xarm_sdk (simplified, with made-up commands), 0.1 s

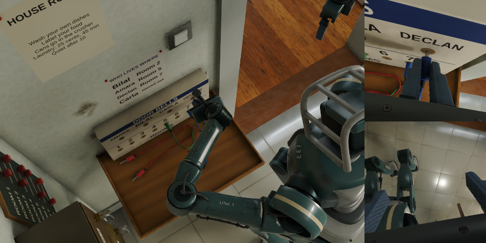R 246 -334 437, 0 0 -100, 0 -100 0, 110. L 516 11 160, 63 -28 -72, -41 -91 -1, 13. Base. Camera 108 535 1536, 28 -29 -92, -82 -57 -7
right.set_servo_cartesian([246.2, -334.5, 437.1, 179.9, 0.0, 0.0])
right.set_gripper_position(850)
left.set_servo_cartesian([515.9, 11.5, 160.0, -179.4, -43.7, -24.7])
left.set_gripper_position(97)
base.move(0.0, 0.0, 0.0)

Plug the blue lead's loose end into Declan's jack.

right.set_servo_cartesian([247.3, -335.0, 436.6, 180.0, 0.0, 0.0])
left.set_servo_cartesian([532.0, 3.3, 160.0, -179.4, -44.1, -24.8])
left.set_gripper_position(2)
base.move(-0.1, 0.1, 0.0)
